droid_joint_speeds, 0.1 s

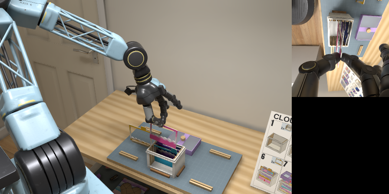R joints -87 49 -82 132 -127 -42 133, 534 117 1055, 20 -24 -95, 94 33 11, 0, tips 0 -10 175, 30 98 175, 0 8 178, -30 98 175. Torso joints 575. Base. Camera -124 -613 1767, 54 66 -53, 76 -65 -4

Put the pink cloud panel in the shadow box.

[0.06, 0.00, 0.10, 0.07, 0.13, 0.11, -0.11, 1.00, 0.000, 0.000, 0.000, 0.000, 0.000, 0.000, 0.000, 0.000, 0.000, 0.000, 0.000, 0.000, 0.001, 0.000, 0.000, 0.00]
